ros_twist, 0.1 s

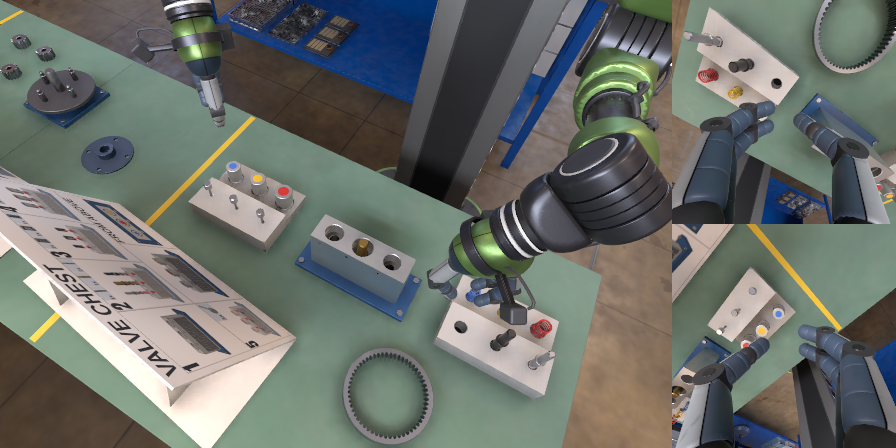R 484 -289 1034, -2 -3 -100, -64 -77 3, 32, tips 0 -25 145, 12 24 147, -12 24 147. L 547 172 987, -3 5 -100, 51 -86 -6, 20, tips 0 19 145, 12 -18 147, -12 -18 147. Base. Camera 832 112 1490, -48 -24 -84, -50 87 4

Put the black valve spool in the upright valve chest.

right_twist: {linear: {x: 0.000, y: 0.000, z: 0.000}, angular: {x: 0.00, y: 0.00, z: 0.00}}
right_gripper: {position: 0.032}
right_thumb: {thumb_x: 0.000, thumb_y: 0.000, thumb_z: 0.000}
right_index: {index_x: 0.000, index_y: 0.000, index_z: 0.000}
right_middle: {middle_x: 0.000, middle_y: 0.000, middle_z: 0.000}
left_twist: {linear: {x: 0.007, y: 0.157, z: -0.066}, angular: {x: 0.02, y: 0.00, z: 0.00}}
left_gripper: {position: 0.020}
left_thumb: {thumb_x: 0.000, thumb_y: 0.000, thumb_z: 0.000}
left_index: {index_x: 0.000, index_y: 0.000, index_z: 0.000}
left_middle: {middle_x: 0.000, middle_y: 0.000, middle_z: 0.000}
cmd_vel: {linear: {x: 0.000, y: 0.000}, angular: {z: 0.00}}
